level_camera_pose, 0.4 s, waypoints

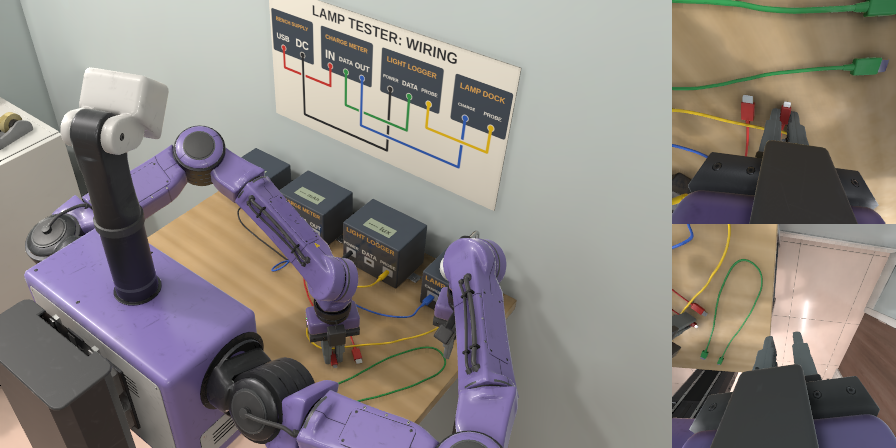R 210 947 770, 0 100 1, 93 0 -37, 26. L -8 1092 881, 0 100 0, -98 0 -20, 13. Base. Camera 1104, 0 65 76, 100 0 0
R552737442500600501593500463026 L498773470500600500402500480013 B500500500

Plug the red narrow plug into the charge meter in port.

L498770470500600500402500478007
